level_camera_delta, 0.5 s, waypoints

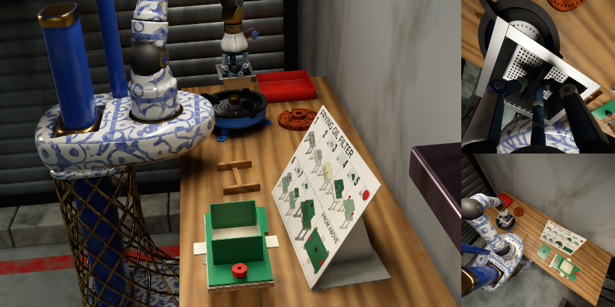R -28 717 1827, -1 100 2, 15 2 -99, 6, tips 0 -18 146, 4 5 145, -8 5 143. Base. Camera 939, -3 49 87, 100 6 0

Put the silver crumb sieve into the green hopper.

R528482296499502501494t500516492i488485489m513492492 B500500500
